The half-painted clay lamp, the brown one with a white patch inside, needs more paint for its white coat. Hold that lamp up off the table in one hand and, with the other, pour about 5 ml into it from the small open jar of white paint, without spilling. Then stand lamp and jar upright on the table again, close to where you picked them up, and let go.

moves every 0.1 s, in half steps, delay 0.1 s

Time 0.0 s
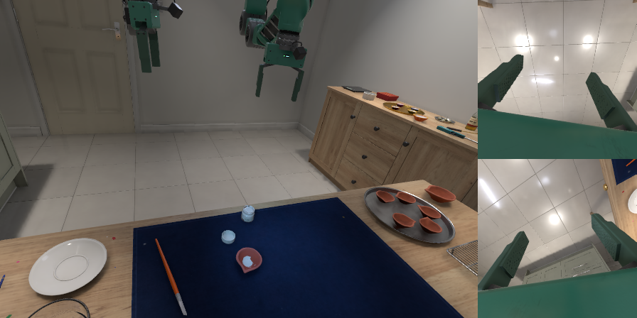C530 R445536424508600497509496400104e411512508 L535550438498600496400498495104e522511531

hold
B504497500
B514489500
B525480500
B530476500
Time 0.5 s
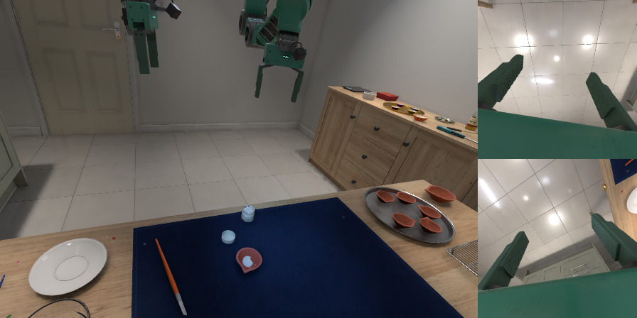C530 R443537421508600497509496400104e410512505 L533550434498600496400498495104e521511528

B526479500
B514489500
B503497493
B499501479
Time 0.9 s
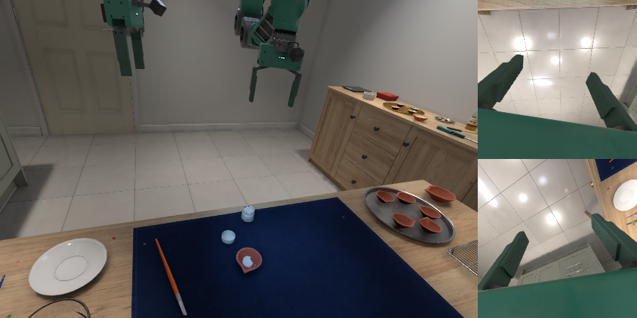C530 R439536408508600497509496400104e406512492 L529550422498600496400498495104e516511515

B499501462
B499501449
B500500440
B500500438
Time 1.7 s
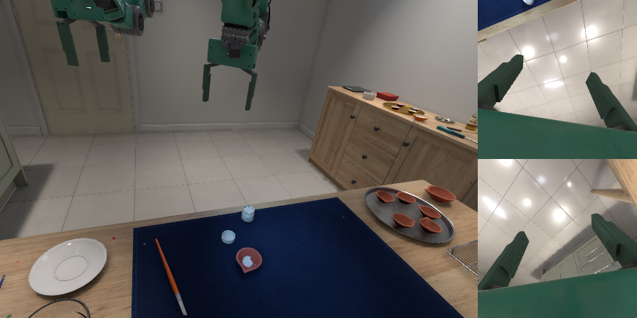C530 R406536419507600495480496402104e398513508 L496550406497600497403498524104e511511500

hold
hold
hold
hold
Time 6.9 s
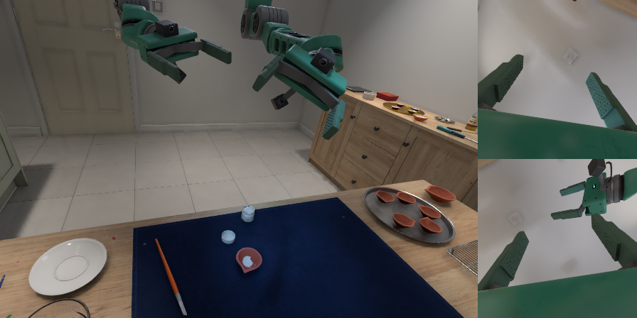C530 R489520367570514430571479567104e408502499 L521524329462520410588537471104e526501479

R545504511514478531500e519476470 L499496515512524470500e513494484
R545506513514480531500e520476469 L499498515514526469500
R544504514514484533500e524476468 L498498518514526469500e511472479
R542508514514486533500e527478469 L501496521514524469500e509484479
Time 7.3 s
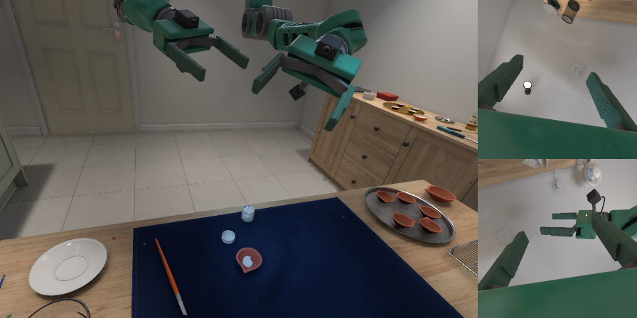C530 R498522369574535443565488575104e412497493 L521524332453537420588521458104e528500476

R540506515514488533500e530478467 L502502523515522471500
R538504516515490535500 L501496521515522471500
R537502514515492535500 L501498521517524470500
R533504513514492533500 L503500520517522472500
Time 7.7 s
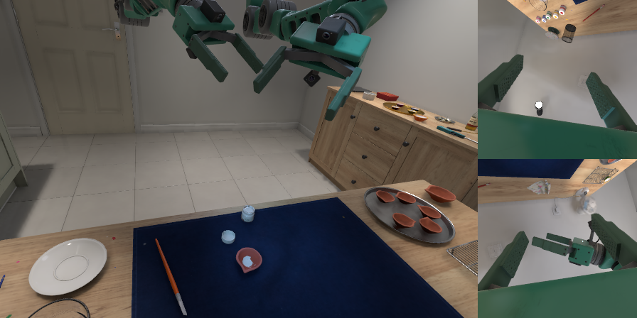C530 R506523372567558453560495579104e418492486 L521523337451555432584508446104e529496472

R528504513513494529500 L503498520514520475500
R521502509510496522500 L502500516510514481500
R514502508506498517500 L502500510508510488500
Re511490494 L500500504504504494500e500510489
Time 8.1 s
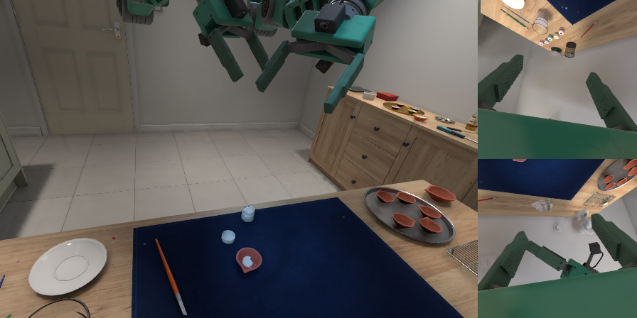C530 R511523374556573460558499581104e425486480 L522523340453568444577500436104e530489468

R503500501 L498500501501502497500
Re504524494
L500500500
Re502524495
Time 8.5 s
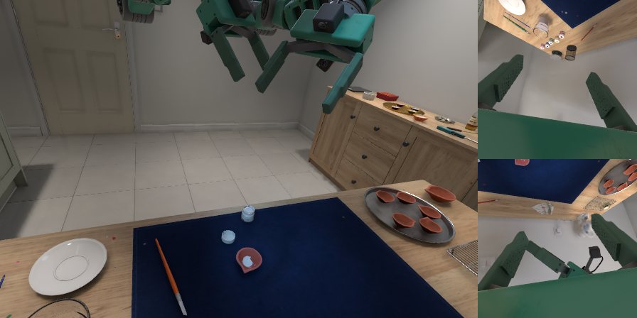C530 R512524375554574461558500582104e427485479 L522524341453569445576500435104e530490467

Re502520495
hold
hold
hold
hold
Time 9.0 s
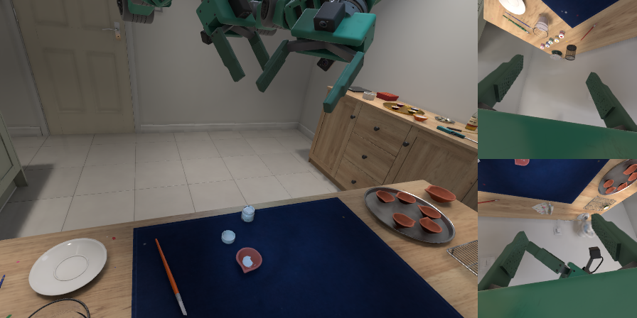C530 R512523375554574461558500582104e427487479 L522523341453569445576500435104e530490467

R500502500e501512497 L500502500
R500508500 L500508500
R501518502e502522499 L498518501
R500522500e502526499 L498524501
R500536500e501536497 L500536500
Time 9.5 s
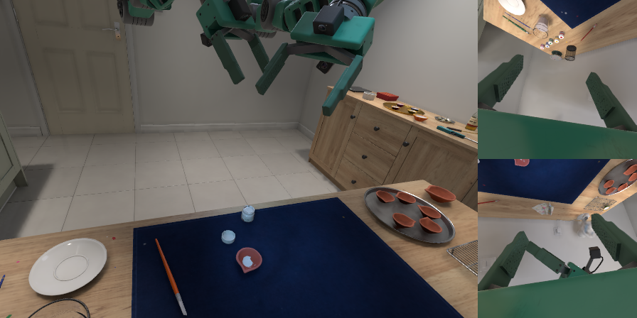C530 R512525375555574461558500581104e427489479 L522525341453569445576500435104e530492467

R500540500 L500540500
R500546500e500542500 L500546500e500536500
R500552500e500550500 L500552500e500544500
R499556503e500554500 L501554502e500550500
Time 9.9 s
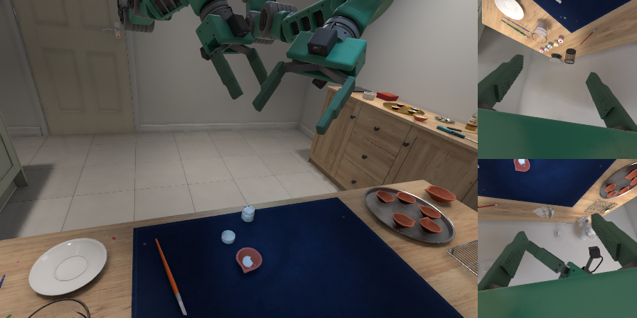C530 R512533375555574461558501582104e427497479 L522533341453569445576500435104e530499467

R500546500e500546500 L500544500e500546500
R500542500e502544499 L502540499e500544500
R500542500e501544497 L500542500e500544500
R500544500e500544500 L500544500e500544500
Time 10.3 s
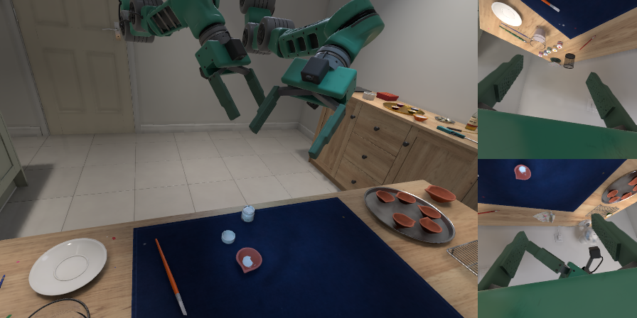C530 R512543375555574461558500582104e427507479 L522543341453569445576500435104e530509467

R500542500e501542497 L500544500e499544498
R500544500e500542500 L500544500e499544498
R500542500e500542500 L500540500e500542500
R500542500e502542499 L500542500e500542500
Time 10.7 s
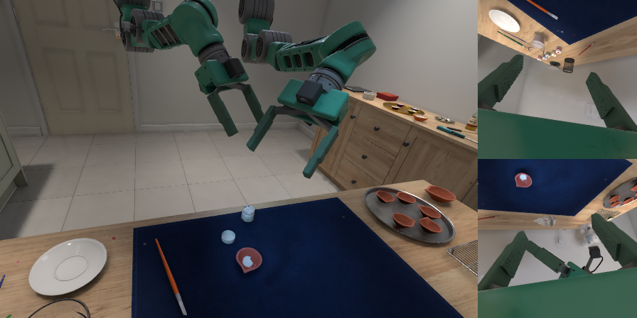C530 R512552375555574461558500582104e427516479 L522552341453569445576500435104e530518467

R500540500e501542497 L500540500e500542500
R500544500e500544500 L500544500e500542500
R500542500e500542500 L500540500e500540500
R500540500e500540500 L500540500e499540498
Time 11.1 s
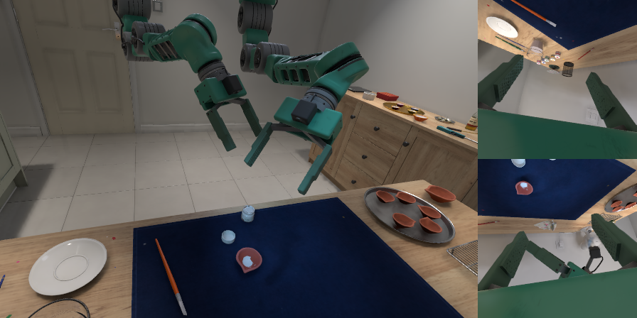C530 R512561375555574461558500582104e427525479 L522561341453569445576500435104e530527467

R500538500e501540497 L500538500e499542498
R500544500e500542500 L500544500e500544500
R500540500e500540500 L500540500e500540500
R500538500e502538499 L500540500e500538500
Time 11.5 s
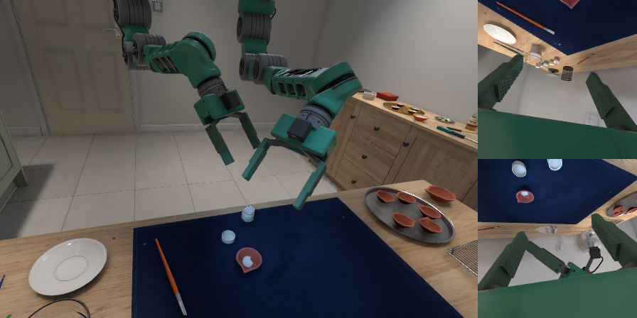C530 R512569375555574461558500582104e427533479 L522569341453569445576500435104e530535467

R500538500e500538500 L500538500e500538500
R500540500e500538500 L500540500e500538500
R498536501e500536500 L500536500e500536500
R500534500e501536497 L500534500e499536498
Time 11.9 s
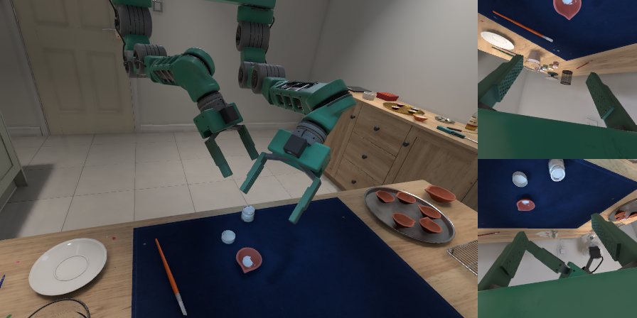C530 R512577375555574461558500582104e427541479 L522577341453569445576500435104e530543467

R500538500e501538497 L500536500e500538500
R500538500e502538499 L500538500e500538500
R500536500e502536499 L500536500e500536500
R500536500e502536499 L500536500e499536498
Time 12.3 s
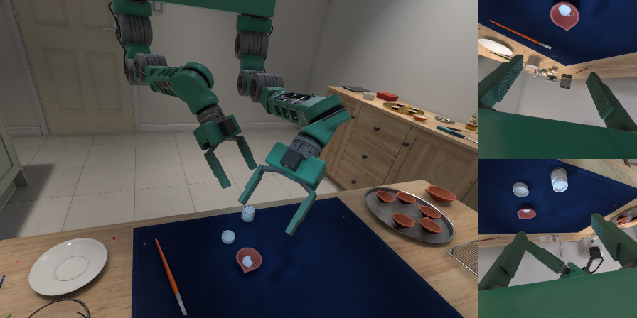C530 R512585375554574461558500582104e427548479 L522585341453569445576500435104e530551467

R500536500e502536499 L500536500e500536500
R500536500e500536500 L500536500e500536500
R500534500e502534499 L500534500e500534500
R500534500e502534499 L500534500e499534498
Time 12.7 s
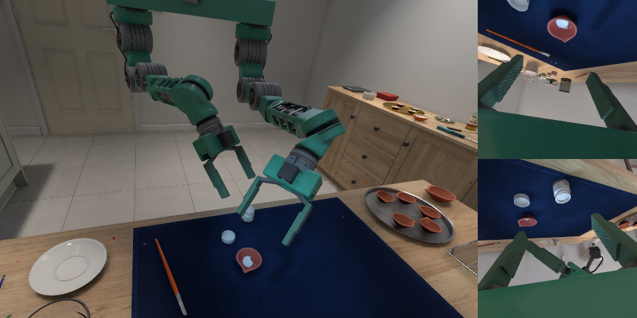C530 R512592375555574461558500582104e427556479 L522592341453569445576500435104e530558467

R500534500e502534499 L500534500e500534500
R500532500e500534500 L500534500e500534500
R500532500e502534499 L500532500e500534500
R500528500e501532497 L500528500e499532498
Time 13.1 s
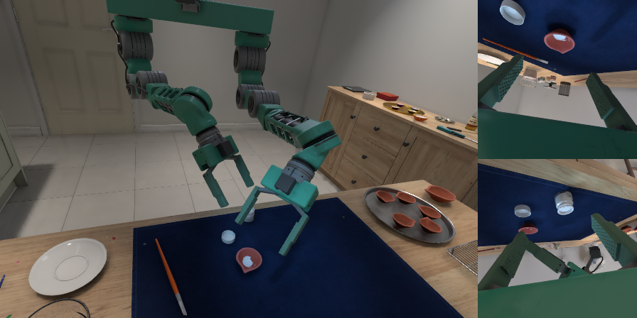C530 R512599375555574461558500582104e427563479 L522599341453569445576500435104e530565467

R500520500e501526497 L500518500e501528497
R500510500e502516499 L500510500e501516497
R500504500
hold
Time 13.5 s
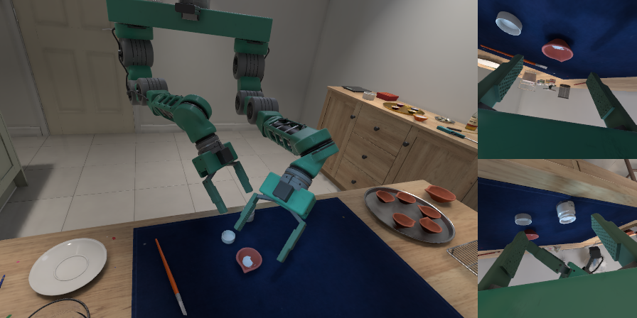C530 R512603375555574461558500581104e427568479 L522603341453569445576500435104e530571467

hold
hold
hold
R508508504502500499460 L498510501500500500471
R517518506502500499460e508514499 L496522501e499506503
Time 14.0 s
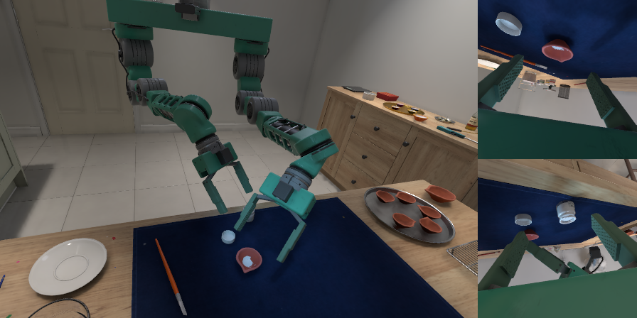C530 R512603375555574461558500581104e427568479 L522603341453569445576500435104e530570467

R530534506501500502460 L490538497e496512500
R537544501501500502460e511510496 L486546492e493514494
R537542495500500500460 L484540487
R528536490500500500466 L483528483
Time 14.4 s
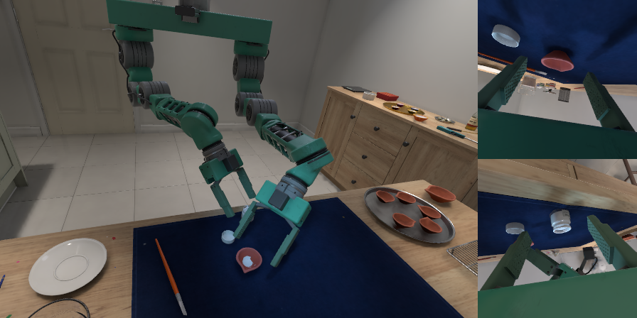C530 R517609376554575462558500582087e429571478 L520610340453569445576500435088e529573467

R519526487 L488518485
R514518491 L492514490
R507510495 L496508495
L497504499
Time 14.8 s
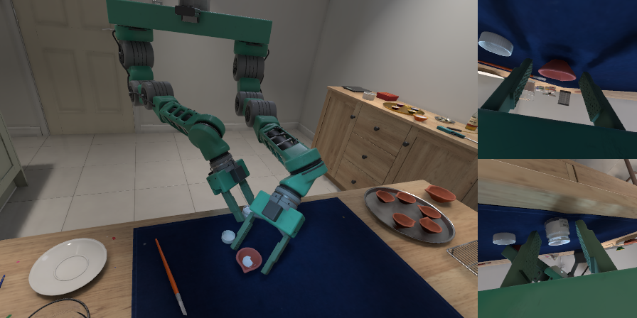C530 R521615374554575462558500582053e433570475 L518614337453569445576500435075e528573465

R500502500
R500500500500502500475 L500500500502500499475
L500500500
hold
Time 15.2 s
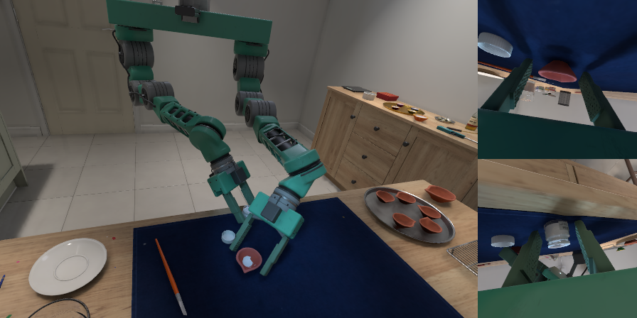C530 R522616374554575461558500581053e433570475 L517615337453570446576500435075e528572464

hold
hold
hold
hold
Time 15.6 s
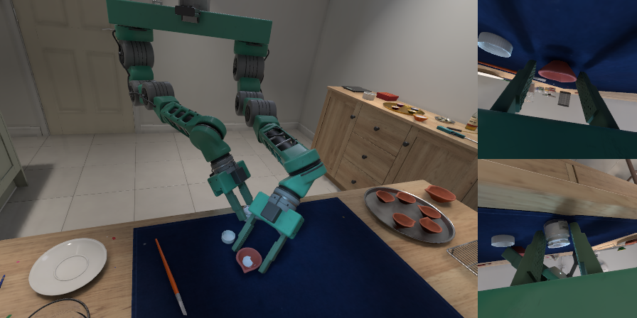C530 R522616373554575461559500581035e433570475 L517615337453570446576500435060e528572464

hold
hold
hold
R500488500 L500494500
R500474500e500494500 L500484500e500506500
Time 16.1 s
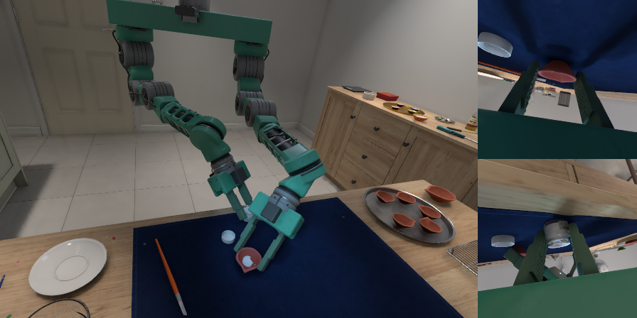C530 R522616374554575461559500581034e433570475 L517615337453570446576500435055e528572464

R500448500500498500500 L500470500500502500500
R497432499500496500500 L499458503500506500500
R492416496499488498500 L498448505498518501500
R486422497500482500500 L496452512500530500500
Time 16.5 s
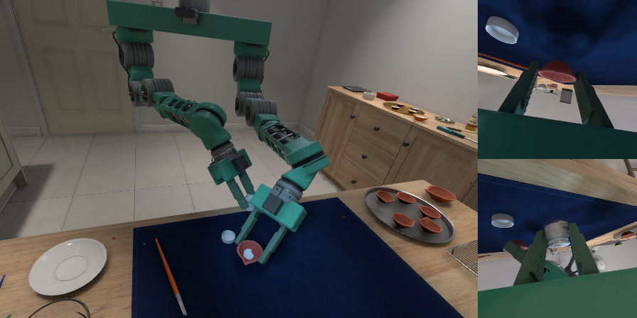C530 R521604374555575462557500582034e433567475 L517608338452570447574500433055e528572464

R481434494500478500500 L494462519500536500500
R476446494500478500500 L492468524500538500500
R467462493502476499500 L489478534501540502500
R463466492500476500500 L485480540501540502500
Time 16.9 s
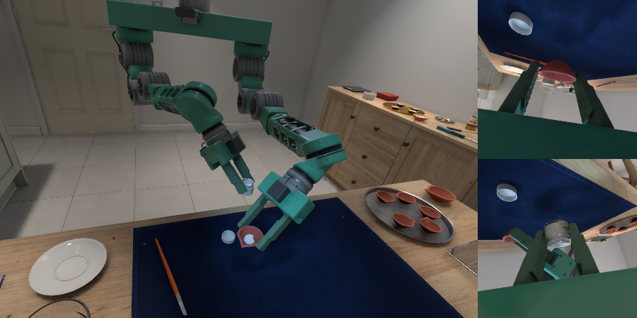C530 R517592372560574470544500590034e431561471 L516601342440570460555500416055e531563459

R457472488500476500500 L483484545500540500500
R455476487500478500500 L480488548500540500500
R450482487500478500500 L477490551500540500500
R450488487500478500500 L473494555500540500500
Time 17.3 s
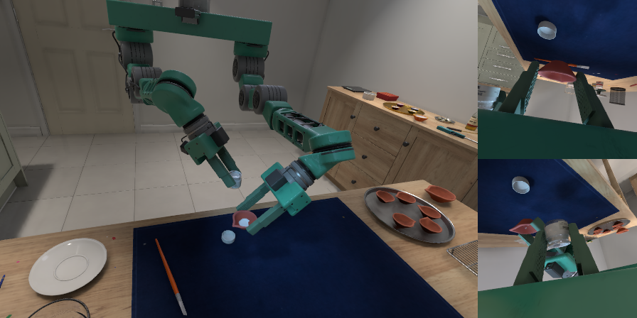C530 R508586370564574481529500596034e427556467 L512598351431569478530499405055e533557457

R455492487500476500500 L470494556500540500500
R460494485500478500500 L465498556503538501500
R469496486500480500500 L457498550502534499500
R480500486500484500500 L451498546500528500500
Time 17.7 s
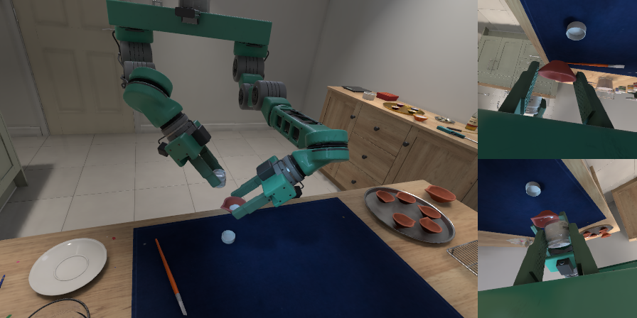C530 R500585367566574491513500599034e423552461 L506596362428569497503499400055e532553456

R495504491e499486485 L455500534500518500500e480582503
R505504496 L466502519
L481504511
hold
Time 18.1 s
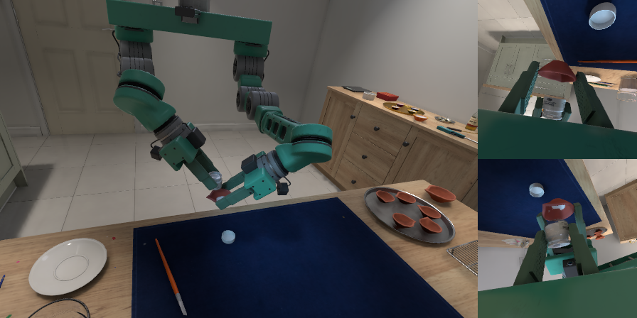C530 R499585366567574495508500600034e423549457 L498596367428570505493499400055e528563457

R502500499
Re505554490
Re504554488
hold
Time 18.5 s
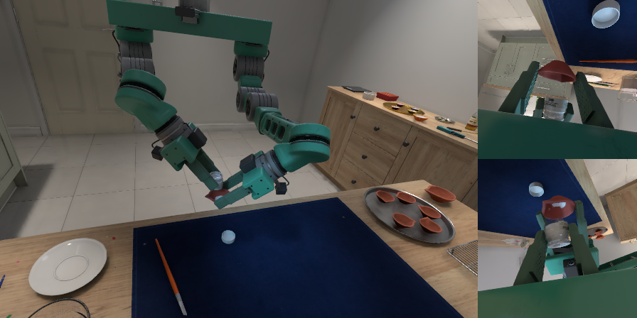C530 R499585366567574495508500600034e423549457 L498596368428569505493499400055e527564457

hold
hold
hold
hold
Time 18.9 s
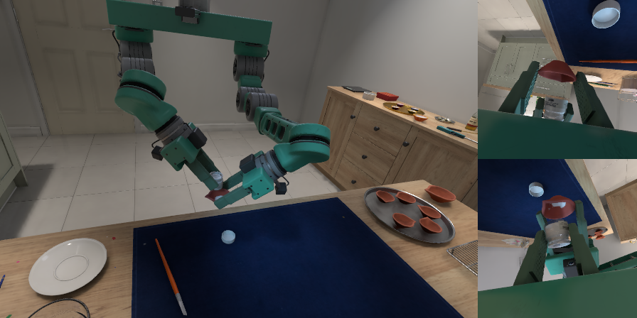C530 R499585366567574494508500600034e423549457 L498596368428569505493499400055e527564457

hold
hold
hold
hold
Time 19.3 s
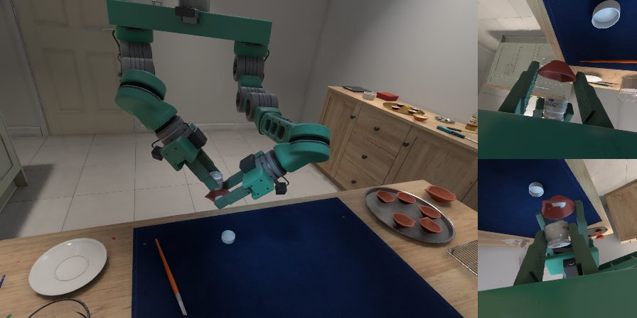C530 R499585366567574495508500600034e423549457 L497596368428569505493499400055e527564457

hold
hold
hold
hold
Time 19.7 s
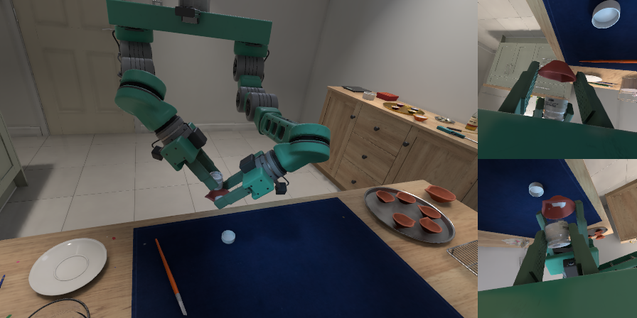C530 R499585366567574495508500600034e423549457 L497596368428569505493499400055e527564457

hold
R499500498496498508500e506512498 Le500498500
R497502497493498515500
R497504497488500524500
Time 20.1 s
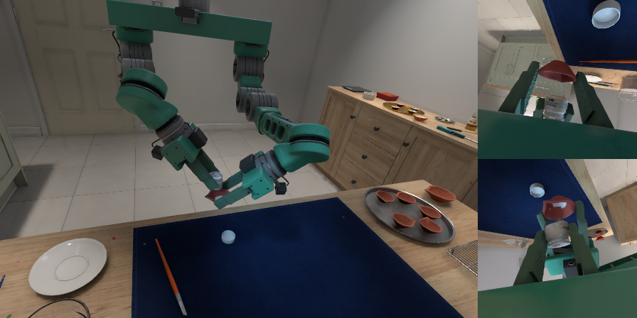C530 R499585365564576494507502600034e424549457 L497597368428569505493499400055e527564457

R497506497484502532500
R495512498481500535500
R495510498482500537500
R495508498483502534500
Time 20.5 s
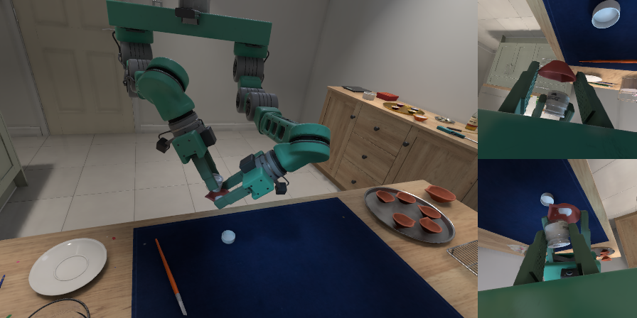C530 R498587365547587484505515599034e428549459 L498596368428569505493499400055e527564457

R497504497483502534500 L499500498
R497502499483500530500
R497498499486500526500
R497498499489500521500
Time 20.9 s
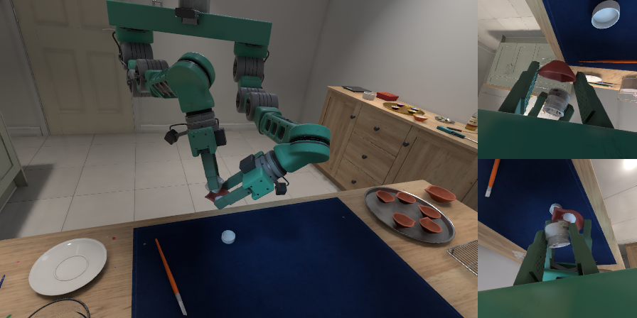C530 R497588365527593474501527596034e433549461 L497596368428569505493499400055e527564457

R497498499490500519500
R497500499492500518500
R498500501492500518500
R500498500490500519500
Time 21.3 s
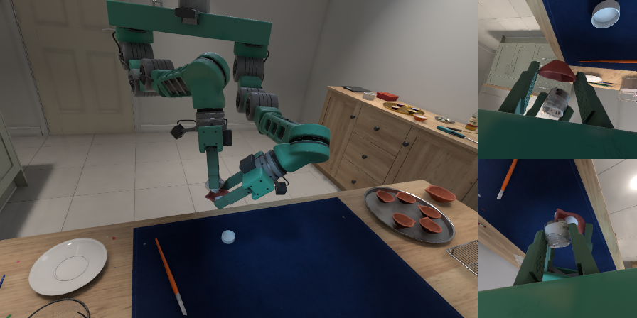C530 R496588364514594467497533594034e437548463 L497596368428569505493499400055e527564457

R499500498490500519500
R500500500490500519500
R500500500491500516500
R500500500493500511500
